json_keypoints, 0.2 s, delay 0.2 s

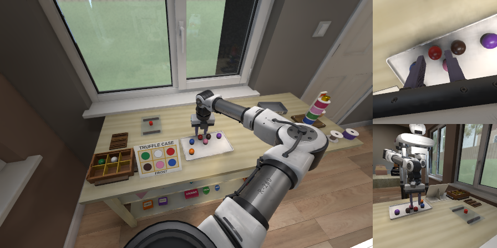R 749 -236 816, 9 -1 -100, -17 -99 0, 35. Base. Camera 250 -22 1372, 71 -19 -68, -26 -97 0
{"arm": {"points": [738.3, -234.8, 935.1, 753.4, -209.0, 815.6, 744.0, -263.5, 815.5]}, "base": [0.0, 0.0, 0.000]}

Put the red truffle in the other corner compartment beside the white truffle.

{"arm": {"points": [738.4, -233.7, 930.6, 753.3, -209.0, 810.9, 743.7, -263.4, 811.2]}, "base": [0.1, 0.0, 0.000]}
